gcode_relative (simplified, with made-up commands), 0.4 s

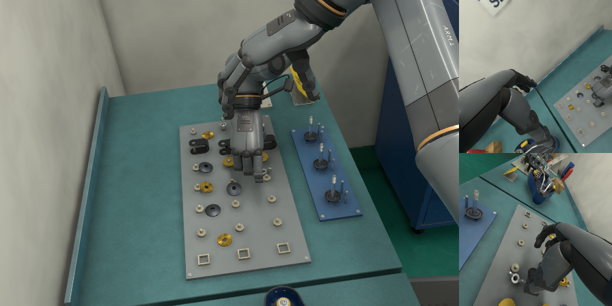R 527 -92 47, -3 2 -100, 13 99 2, 26, tips 17 17 108, 27 75 109, 6 44 75, -13 40 67. L 497 91 369, 0 0 -100, -100 0 0, 96, tips 17 13 122, 29 -106 123, 6 -107 125, -18 -107 121. Camera 516 642 753, 7 -75 -66, -100 -1 -8

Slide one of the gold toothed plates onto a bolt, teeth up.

T1 G91 G1 X55.0 Y79.0 Z-4.6 A-0.1 B-0.4 C-2.6 S26.2
